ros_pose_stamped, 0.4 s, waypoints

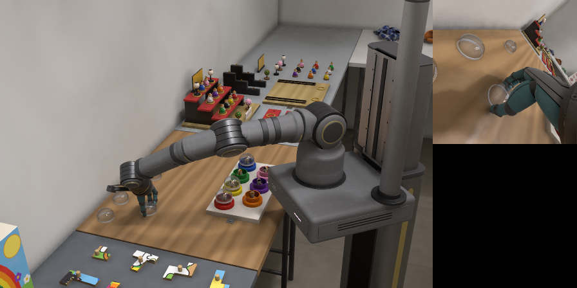R 518 -246 14, -1 0 -100, -54 -84 0, 45, tips 13 10 105, 18 67 105, 3 67 105. Base. Camera 686 1103 936, -25 -85 -46, -95 30 -3
pose: {position: {x: 0.5179, y: -0.2459, z: 0.0136}, orientation: {x: 0.960, y: -0.279, z: -0.003, w: 0.001}}
gripper: {position: 0.0448}
thumb: {thumb_x: 0.0126, thumb_y: 0.0096, thumb_z: 0.1046}
index: {index_x: 0.0177, index_y: 0.0671, index_z: 0.1053}
middle: {middle_x: 0.0031, middle_y: 0.0670, middle_z: 0.1050}
base: {forward: 0.0000, left: 0.0000, turn_left: 0.000}

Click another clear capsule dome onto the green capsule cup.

pose: {position: {x: 0.5158, y: -0.2458, z: 0.0351}, orientation: {x: 0.956, y: -0.292, z: -0.004, w: 0.001}}
gripper: {position: 0.0291}
thumb: {thumb_x: 0.0136, thumb_y: 0.0235, thumb_z: 0.1025}
index: {index_x: 0.0169, index_y: 0.0579, index_z: 0.1045}
middle: {middle_x: 0.0032, middle_y: 0.0618, middle_z: 0.1042}
base: {forward: 0.0000, left: 0.0001, turn_left: 0.001}
